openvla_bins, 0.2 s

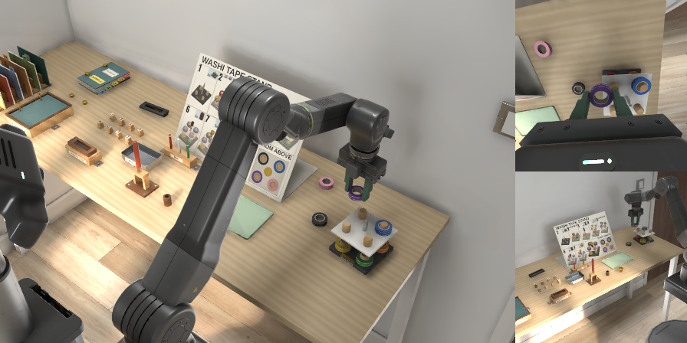R 251 50 1444, -1 75 66, 73 45 -51, 41. Base. Camera 1126, 1 -75 -66

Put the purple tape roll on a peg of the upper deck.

113 147 96 128 128 128 83 128 128 128
